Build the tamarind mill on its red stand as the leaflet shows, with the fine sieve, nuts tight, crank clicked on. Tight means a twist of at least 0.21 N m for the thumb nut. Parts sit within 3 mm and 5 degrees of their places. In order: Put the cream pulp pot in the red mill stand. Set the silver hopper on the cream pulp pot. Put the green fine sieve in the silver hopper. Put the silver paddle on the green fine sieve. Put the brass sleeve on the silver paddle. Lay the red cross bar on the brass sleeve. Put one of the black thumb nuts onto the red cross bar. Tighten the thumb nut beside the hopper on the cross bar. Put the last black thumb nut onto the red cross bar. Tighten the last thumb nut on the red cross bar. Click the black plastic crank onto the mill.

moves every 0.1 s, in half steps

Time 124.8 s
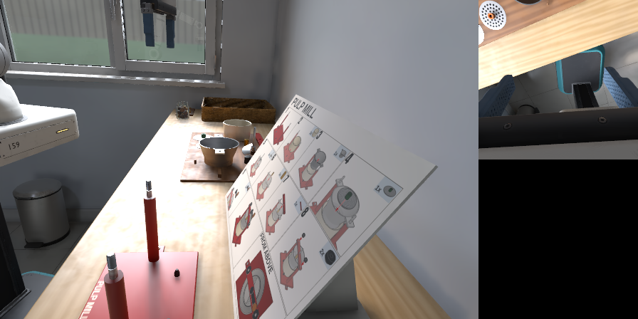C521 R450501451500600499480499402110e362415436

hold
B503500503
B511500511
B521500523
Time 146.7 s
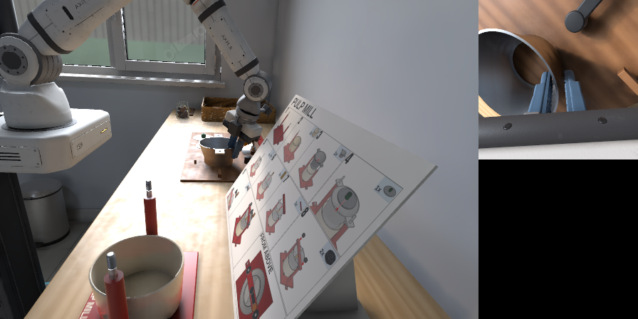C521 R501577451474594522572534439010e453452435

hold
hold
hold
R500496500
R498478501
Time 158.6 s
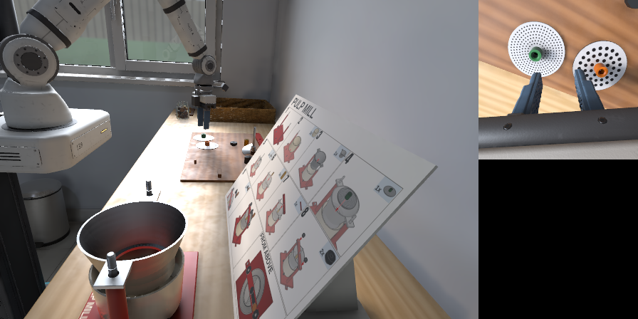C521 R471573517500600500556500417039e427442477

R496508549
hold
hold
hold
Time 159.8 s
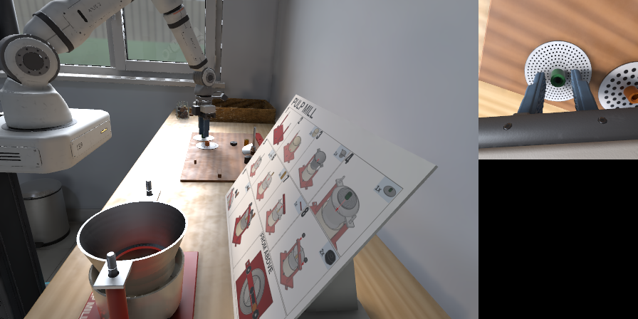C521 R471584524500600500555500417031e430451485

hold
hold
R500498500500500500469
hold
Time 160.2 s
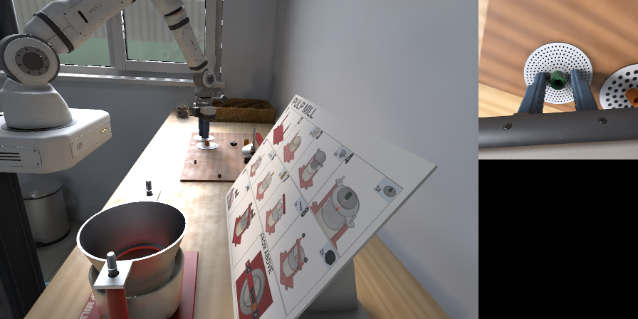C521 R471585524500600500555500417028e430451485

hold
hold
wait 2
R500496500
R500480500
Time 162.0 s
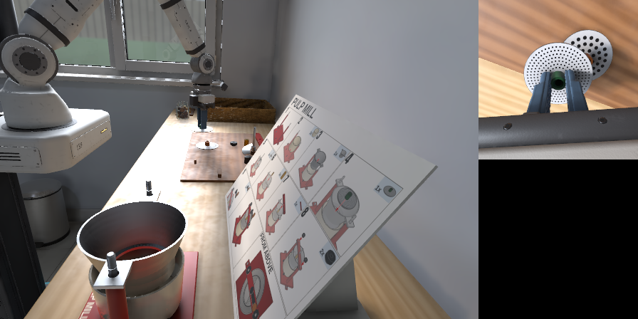C521 R471570505500600501555500417017e426438472

R499474384
R499474384
R500474386
R501474388
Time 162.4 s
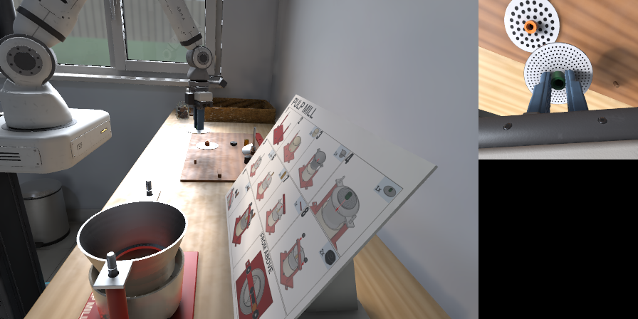C521 R471565481500600501555501417017e424430458

R500474386
R500474386
R500474386
R501474388
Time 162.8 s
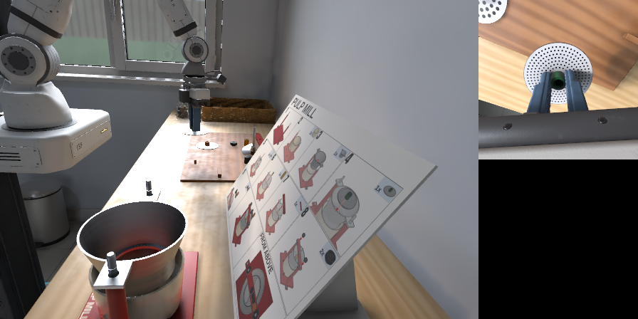C521 R471560457500600501555501417017e420425444

R500474386
R502474385
R502472385
R503472387
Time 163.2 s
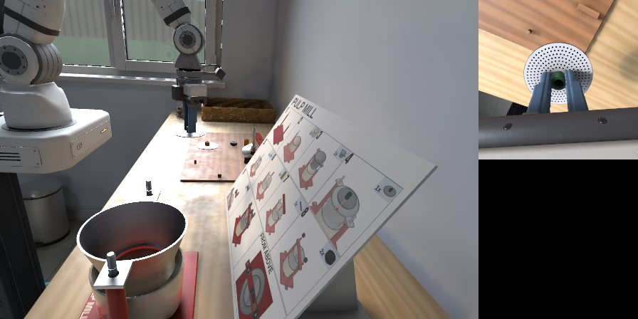C521 R471554433500600501555501417017e415421432

R503472387
R503474387
R503474387
R502474385
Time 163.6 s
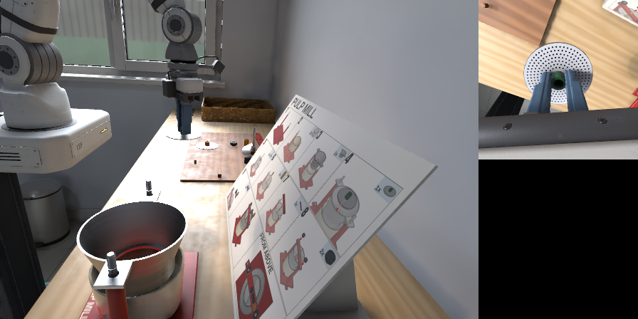C521 R471549410500600501555501417017e411420423

R502474385497498499500
R503474384
R503474384
R503476384
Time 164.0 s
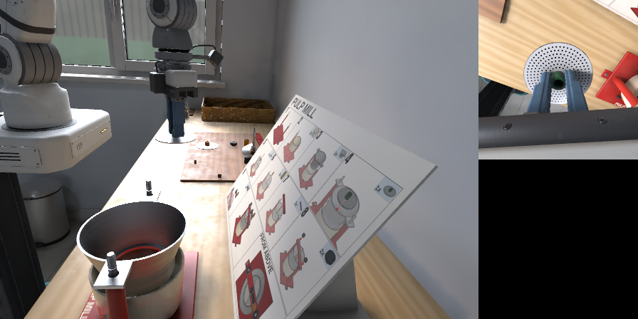C521 R472543386500600500556500417017e409420415

R503476384
R503478384
R503482384
R502486382
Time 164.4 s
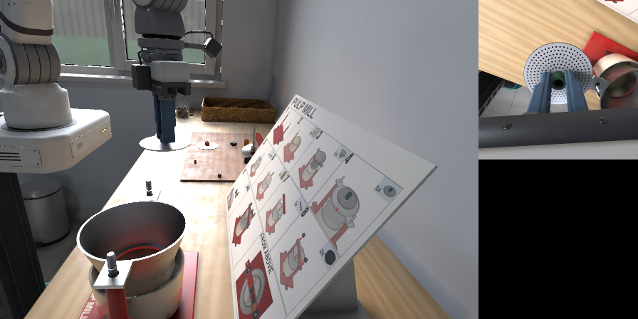C521 R472539361500600500556500417017e411423405

R501490383498500501500
R501496383
R502506385
R499524389
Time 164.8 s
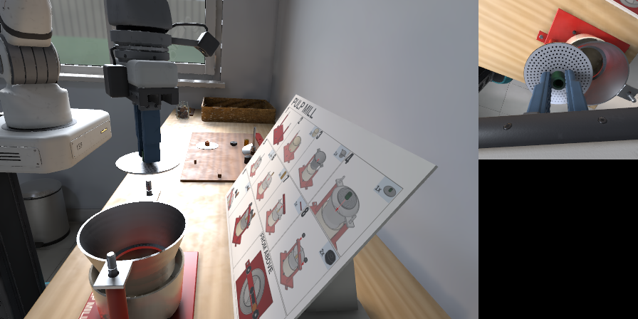C521 R472540337499600500556500417017e414429393

R498540399
R498548427
R499546454
R499528479
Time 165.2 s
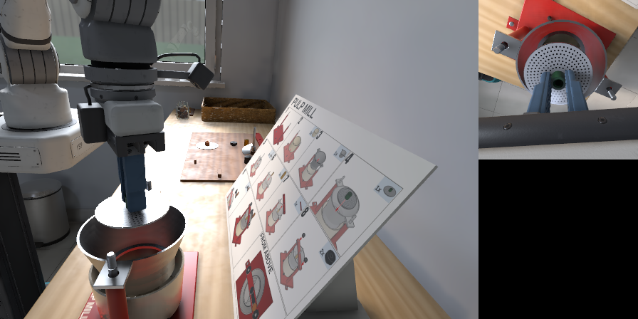C521 R471549323499600500556500417017e419437381

R500510493
hold
hold
R501520502
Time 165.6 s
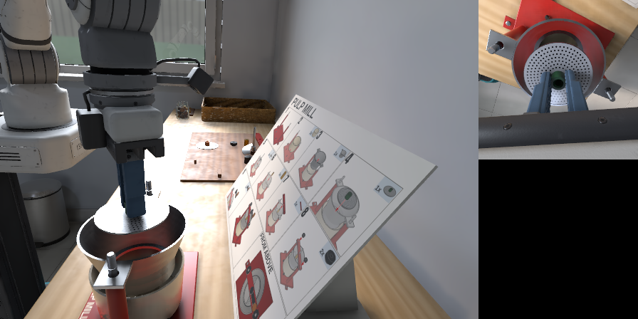C521 R471550323499600499556500417017e419438380

R501542502
R500560500
R500562500
R500552500
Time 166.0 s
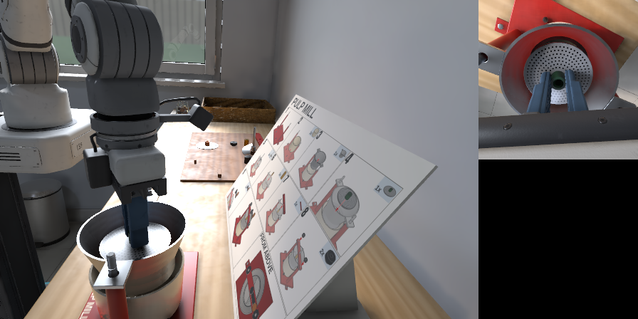C521 R471560323499600499556500417017e422443377

R500536500
R500522500
R500518500
R500518500
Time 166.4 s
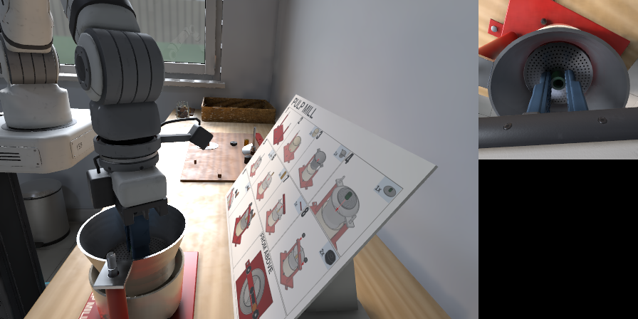C521 R472567323499600499556500417017e424446375

R500520500
hold
R498504501
hold
hold
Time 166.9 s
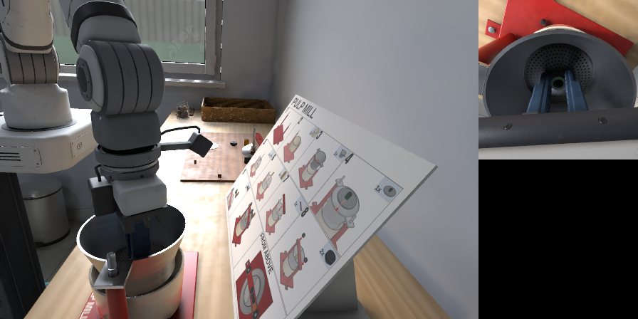C521 R471569323499600499556500417017e425447374

R500502500500500500513
hold
hold
hold
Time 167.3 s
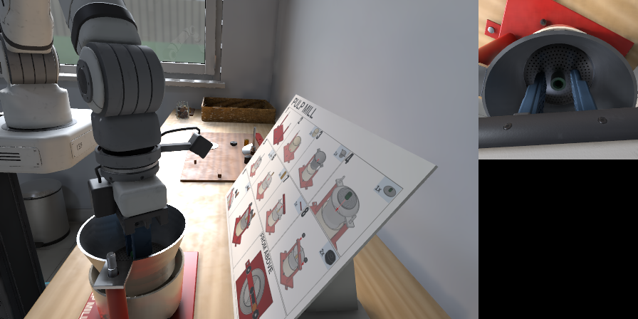C521 R471570323499600499556500417030e425447374

R500494500
R500472500
R500448500
R500426500
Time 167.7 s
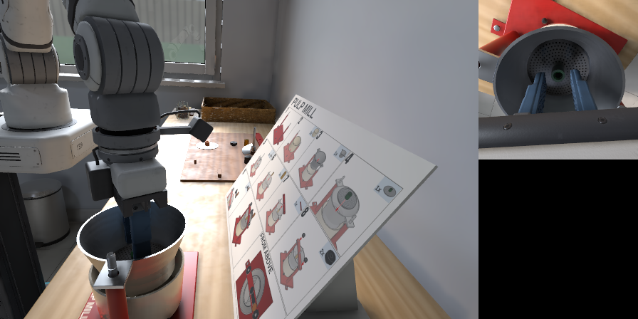C521 R471562323499600499556500417030e423444376

R501416506
R510418533
R519428563
R527448589
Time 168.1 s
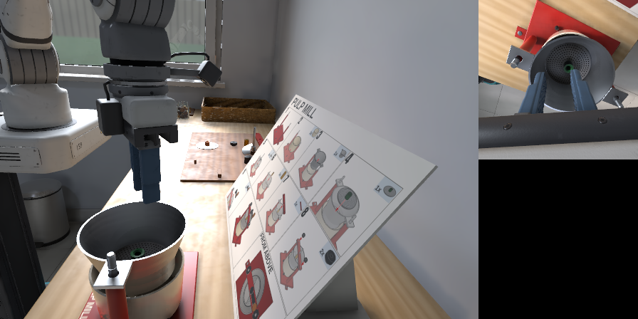C521 R474546332500600499556499417030e419436384

R530466598
R532478604502498499500
R533484606
R533490606
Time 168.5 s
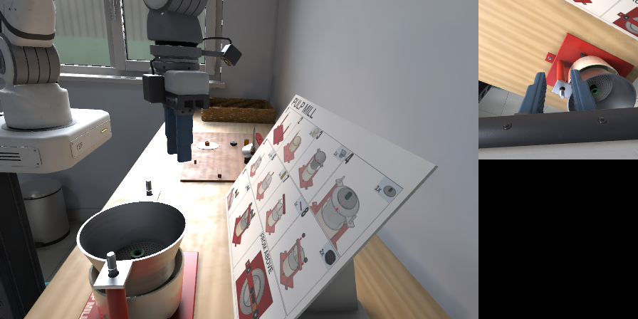C521 R480542351500600499557499418030e418429397

R533496606
R531500607
R531500607
R533502606
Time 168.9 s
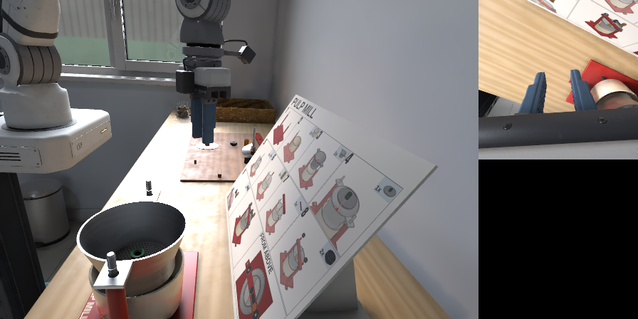C521 R488542376500600499557499418030e420426407

R533506606
R533508606
R531508607
R531510607
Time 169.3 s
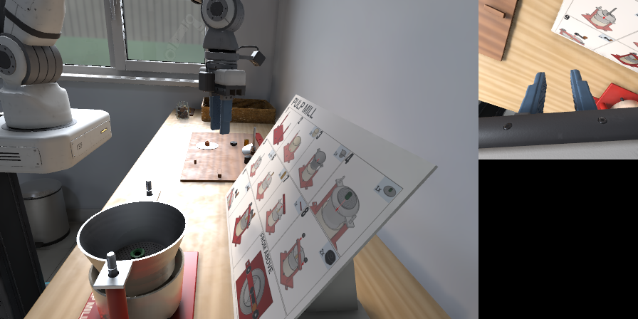C521 R495543399500600499557499418030e423426416

R531512607
R533514606
R533514606
R533512606
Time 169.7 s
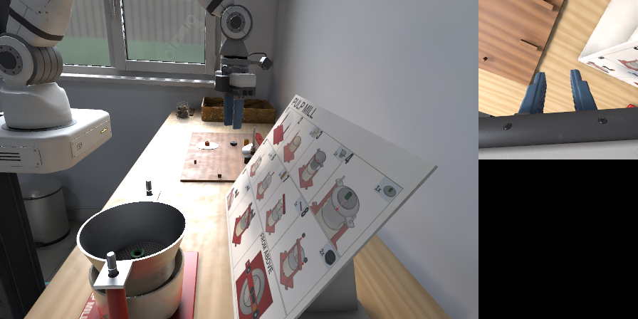C521 R501546419500600499557499418030e428428425

R533514606
R533514606
R532514604
R532514604
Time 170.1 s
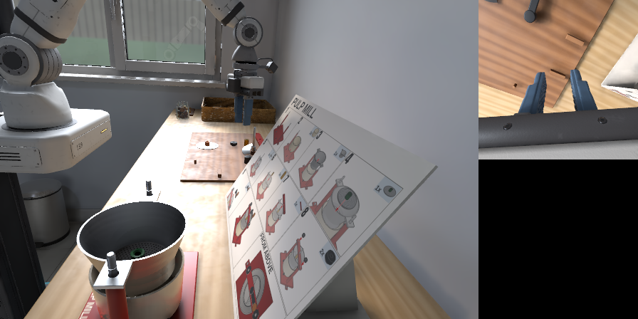C521 R509549444500600499557499418030e434433435

R531514607
R533512606
R533510606
R532510604
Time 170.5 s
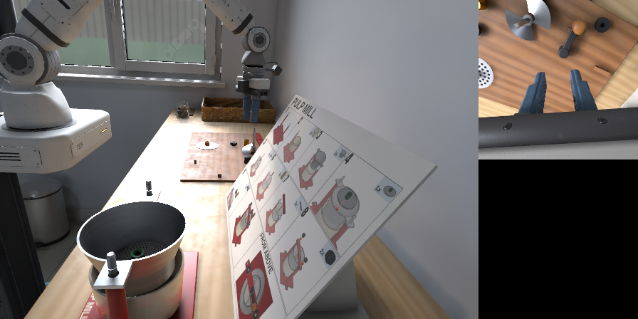C521 R515552466500600499557499418030e440439446

R530508601
R526504582
R520502560503498501500
R509500532
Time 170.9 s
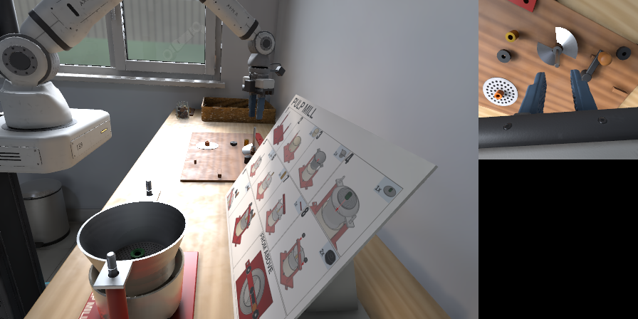C521 R520553482500600500557500418030e444446455

hold
R500498500
hold
R500502500
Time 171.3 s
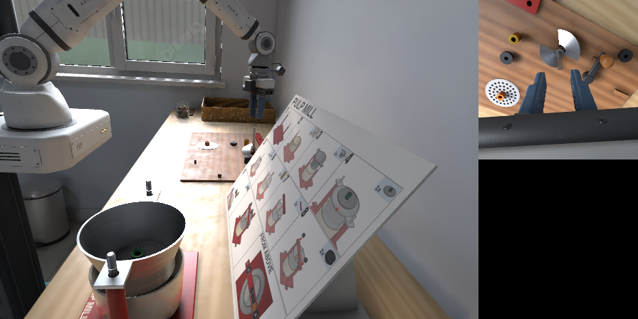C521 R520553483500600500557500418030e444446455

R501520497
R501540495500500500497
R501548495
R501544497500500500495
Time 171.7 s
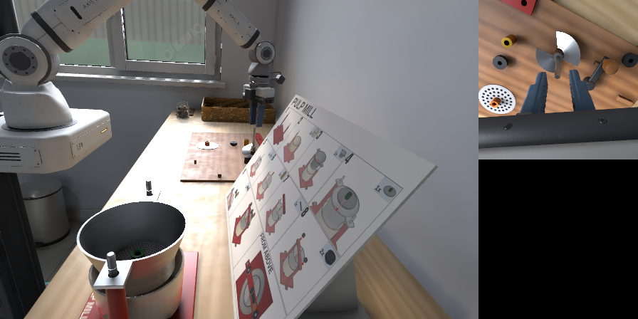C521 R521561482500600500557500418024e447449456

R500540500
R498540501499500498497
R500538500
R500534500
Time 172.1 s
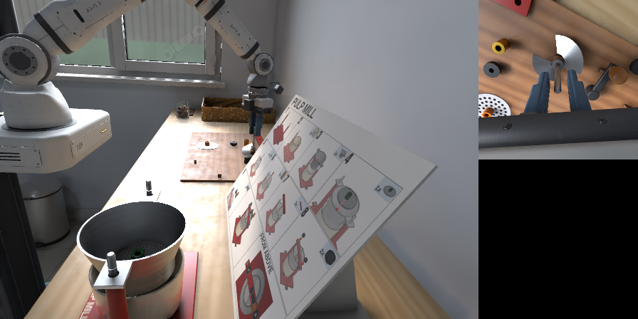C521 R520569482500600500557500418021e449453457

R500520500
hold
hold
R500500500500500500479
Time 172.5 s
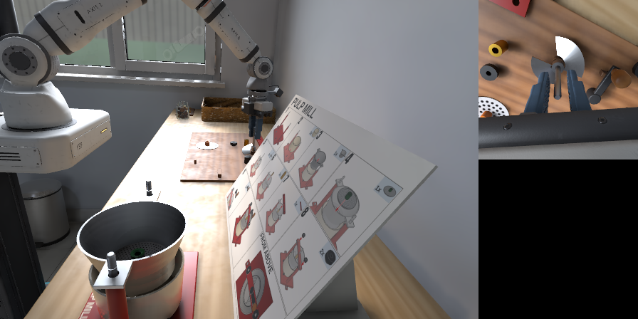C521 R521571482501600500557500418021e450455457

R500500500
hold
hold
hold
hold
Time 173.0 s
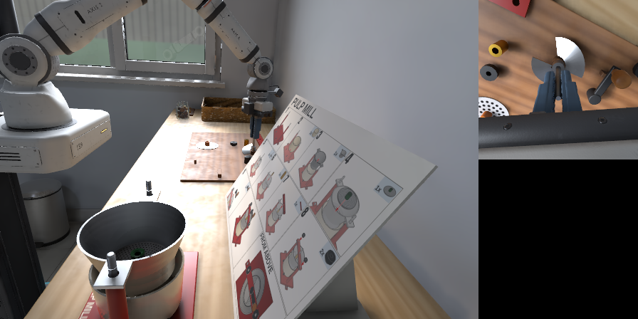C521 R521571482500600500557500418007e450455457

R499494498
R499476498
R499454498
R500444500
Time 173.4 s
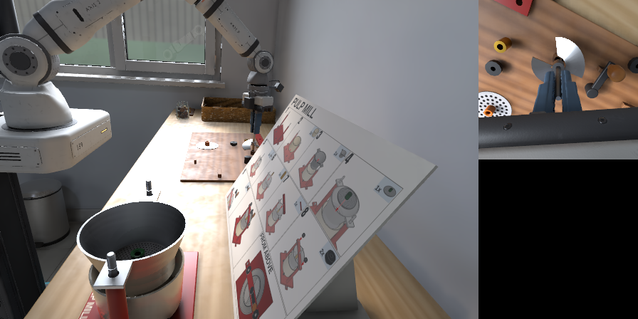C521 R521565482501600500557500418007e449452457

R500450500
R500470500
R500488500
hold
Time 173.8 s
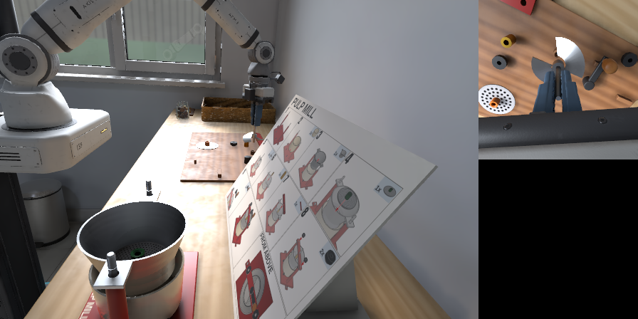C521 R521559482500600500557499418007e447449456

hold
R488490477
R478478450
R467472422
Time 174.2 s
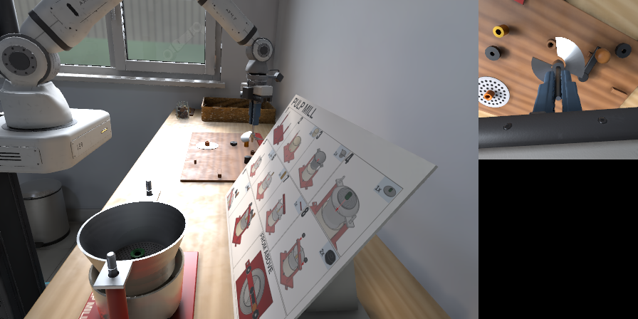C521 R518557475501600500557500418007e445446453

R463474406
R461478395
R462480392
R464482391
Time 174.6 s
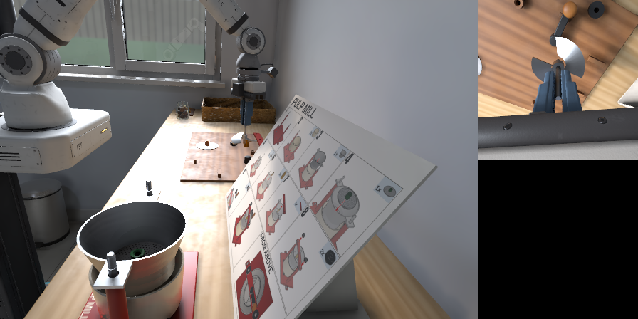C521 R510553453501600500557500418007e438437442

R466482392
R468482391
R468480391
R468480391
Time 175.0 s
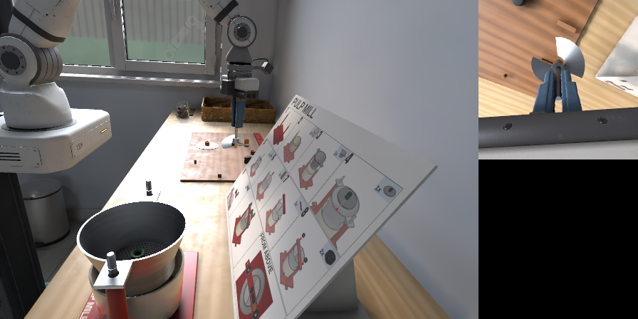C521 R503549430500600500557500418007e431431431

R470478390
R472476391
R472474391
R473472393
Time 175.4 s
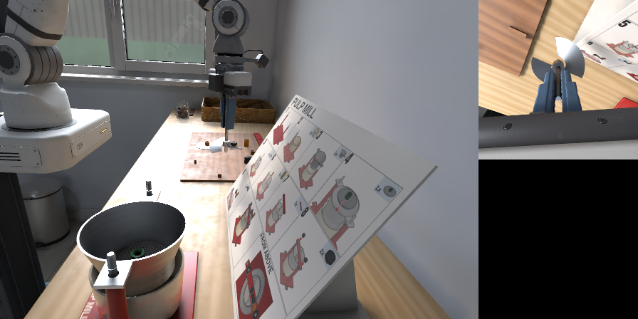C521 R497544407500600500557500418007e425427422

R473470393
R475468391
R476468393
R478466392
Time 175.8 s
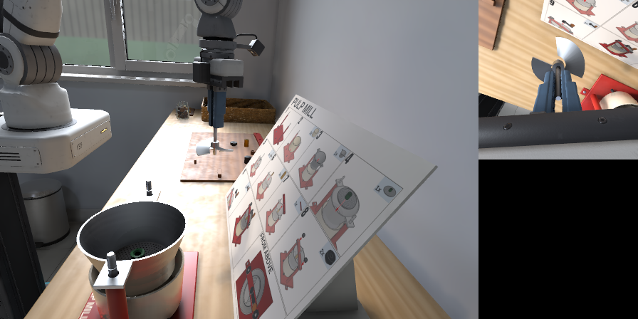C521 R492537385500600500557500418007e420425413

R476466393
R475468391
R473472393
R471478392
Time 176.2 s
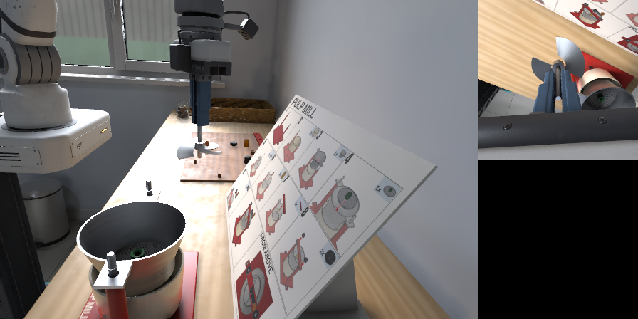C521 R486531362500600500557500418007e417426405

R468484391
R466494392
R463504394
R459514396
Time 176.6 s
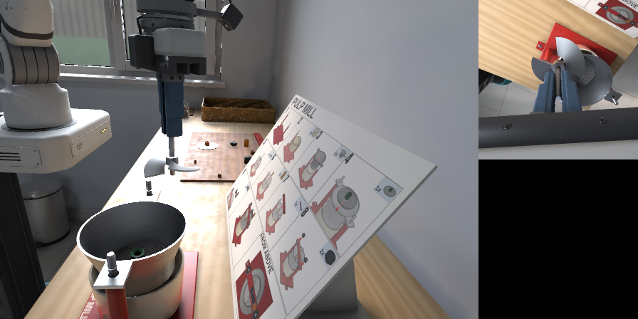C521 R479531339500600500557500418007e416428395

R458520402
R464522419
R474518441
R487510470
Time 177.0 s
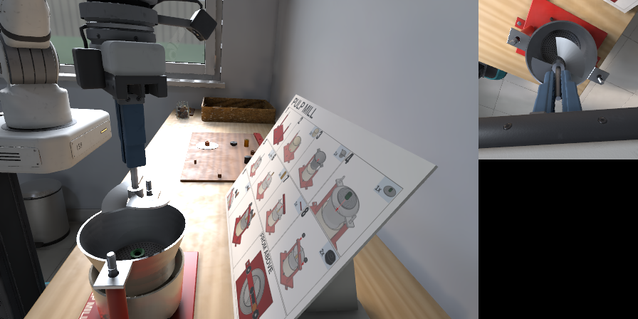C521 R472535324500600500557500418007e415433385

hold
hold
hold
R500520500
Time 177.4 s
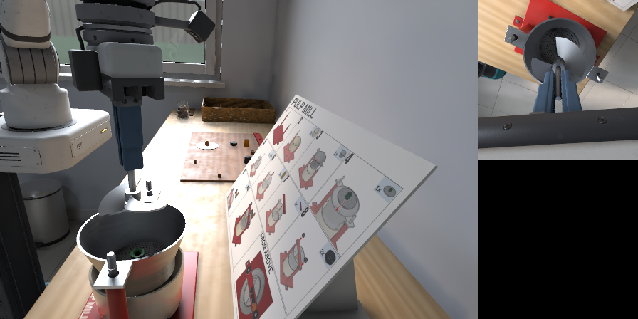C521 R472535323500600500557500418007e415433385

R499544498
R499560498500502500500
R499560498
R498546501
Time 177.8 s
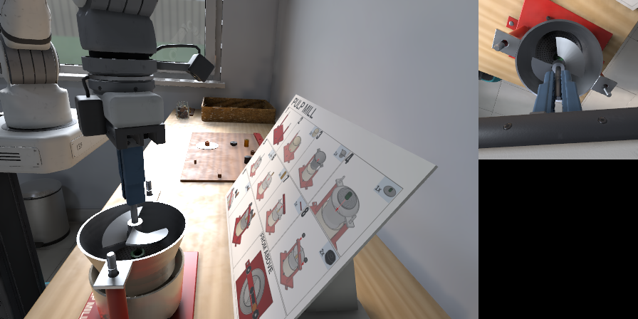C521 R472547323500600500557500418007e418437381

R498530501
R500520500
R500518500
R500520500
